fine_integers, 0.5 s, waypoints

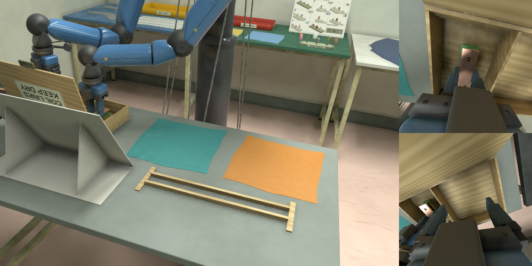R 517 -312 145, 0 0 -100, 0 -100 0, 94. L 443 -155 56, 0 0 -100, 22 -98 0, 32. Base. Camera 1152 816 672, -71 -49 -51, -59 80 5
51708,-31166,14532,31411,-1,-5,9400,44264,-15537,5597,-31211,-3472,-13,3151,0,0,0

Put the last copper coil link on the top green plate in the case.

51704,-31193,14483,31415,-1,-2,9400,44264,-15537,4997,-31146,-3622,-47,2194,-25,-13,-1
